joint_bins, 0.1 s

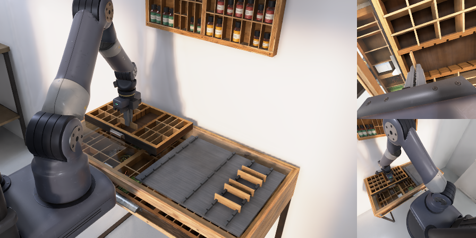R joints -23 52 84 0 43 -67, 503 189 54, 0 1 -100, 100 0 0, 3. Torso joints 506. Base. Camera -343 -670 780, 70 50 -51, 60 -80 3

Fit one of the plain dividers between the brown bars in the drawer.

128 129 128 128 128 129 0 128 128 128 128
